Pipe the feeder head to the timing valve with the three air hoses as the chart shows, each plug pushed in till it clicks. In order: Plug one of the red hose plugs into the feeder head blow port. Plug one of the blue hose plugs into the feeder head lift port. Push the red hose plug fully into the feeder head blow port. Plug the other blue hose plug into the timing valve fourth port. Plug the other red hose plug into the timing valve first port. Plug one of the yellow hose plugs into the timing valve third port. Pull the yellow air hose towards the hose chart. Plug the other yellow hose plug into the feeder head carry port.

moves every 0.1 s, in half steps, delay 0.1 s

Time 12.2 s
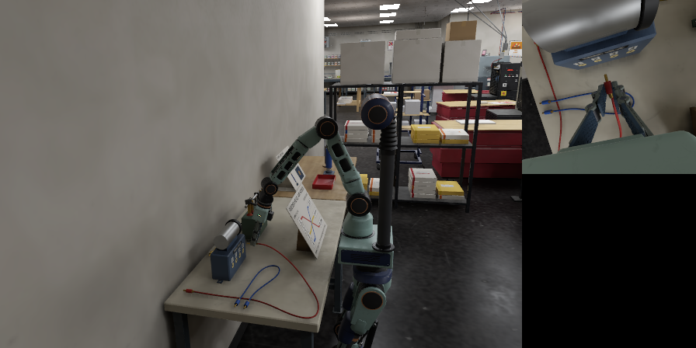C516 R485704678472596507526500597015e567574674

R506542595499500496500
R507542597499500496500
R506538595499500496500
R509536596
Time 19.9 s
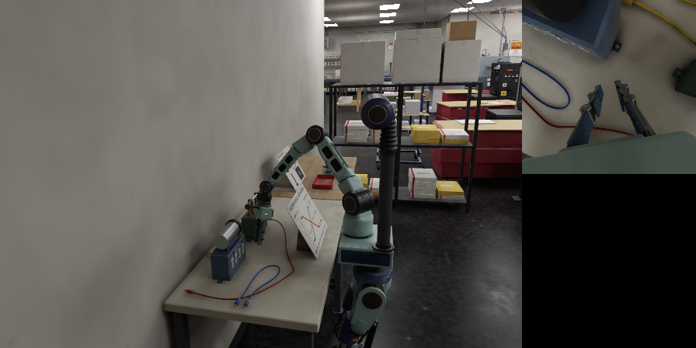C516 R488721715480597488459503591030e564591716

R481496394498474502500
R481496392497474503500
R481498394497474503500e473506479
R479498394498474502500e471508478
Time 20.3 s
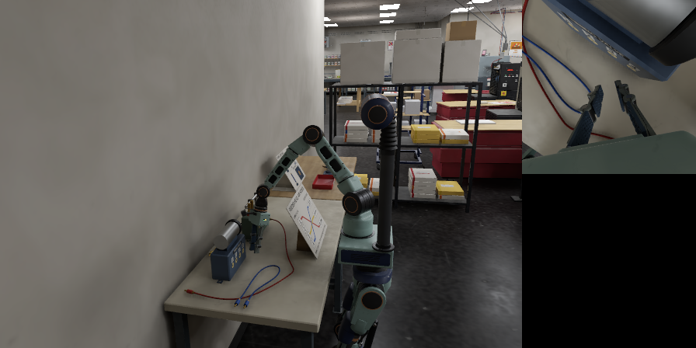C516 R483720691481597483442502581030e558590710

R478498396499474504500
R479498394497474503500
R479498396497476503500
R479496396498476502500
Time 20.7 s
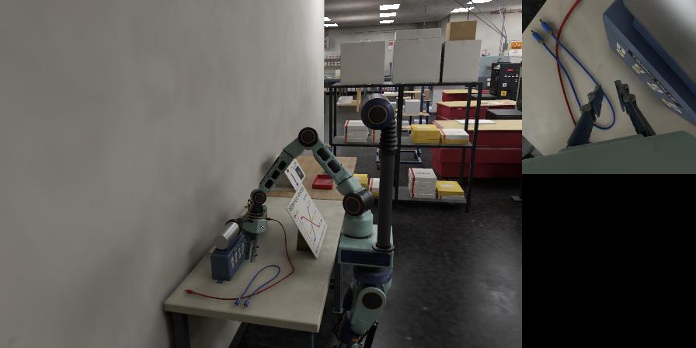C516 R479720667483596479427502568030e551592704

R481494394498474502500
R481494394497474505500
R482496398497474503500
R483500395497474503500
